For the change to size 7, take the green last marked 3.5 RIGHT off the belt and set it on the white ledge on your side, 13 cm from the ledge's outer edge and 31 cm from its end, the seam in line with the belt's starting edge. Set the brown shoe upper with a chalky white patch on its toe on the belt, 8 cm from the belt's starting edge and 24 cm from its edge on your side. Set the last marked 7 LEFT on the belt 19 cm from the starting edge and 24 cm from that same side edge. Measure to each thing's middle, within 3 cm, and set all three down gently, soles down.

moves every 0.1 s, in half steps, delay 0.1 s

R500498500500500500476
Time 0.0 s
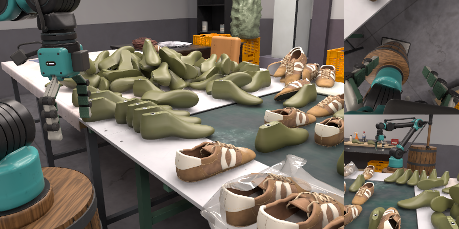C518 R450557404500600500482500402116

R507500507500498500500
R520502514500496500500
R540504525500494500500
R562508537500490500500
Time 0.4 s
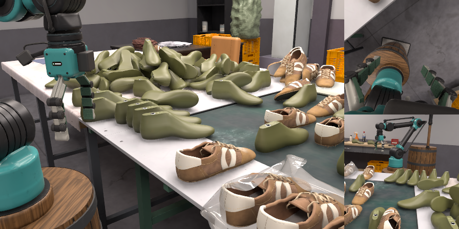C518 R453558406500600499484499401106

R576510548501486499500
R586512555501484499500
R593512559503484500500
R596512559503484500500
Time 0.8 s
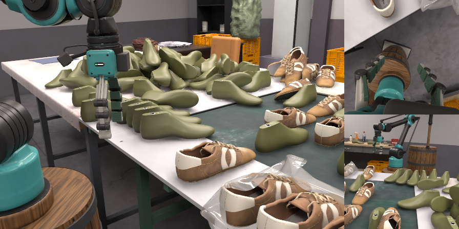C518 R470561417500600499494499400092

R595512557501486499500
R595512557501484499500
R596512559501484499500
R596512559501484499500
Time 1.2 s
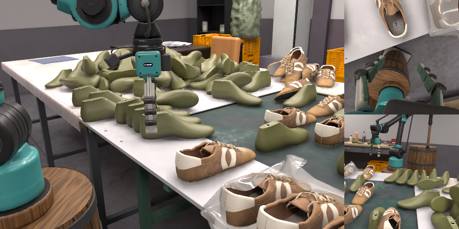C518 R490564429499600499506499400092

R595512557504484498500
R595512557504484498500
R595514557501484499500
R595514557501484499500
